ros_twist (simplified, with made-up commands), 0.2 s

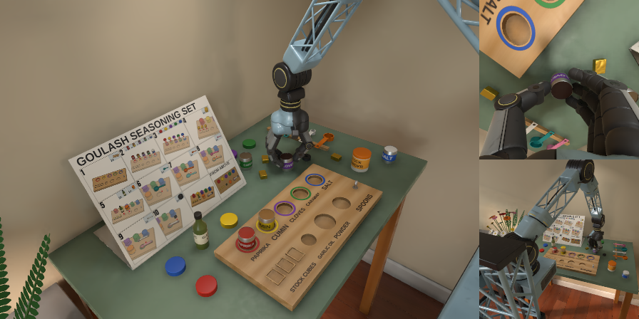R 729 -207 49, 0 0 -100, 70 71 0, 36, tips 0 -26 174, 30 25 176, 0 33 178, -30 25 176. Camera 166 518 686, 60 -55 -58, -70 -72 -5

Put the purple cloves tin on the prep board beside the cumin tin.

twist: {linear: {x: -0.018, y: 0.030, z: 0.099}, angular: {x: 0.00, y: 0.00, z: -0.04}}
gripper: {position: 0.021}
thumb: {thumb_x: 0.000, thumb_y: -0.019, thumb_z: 0.015}
index: {index_x: 0.000, index_y: -0.001, index_z: 0.002}
middle: {middle_x: 0.000, middle_y: 0.004, middle_z: 0.005}
ring: {ring_x: 0.000, ring_y: -0.001, ring_z: 0.002}
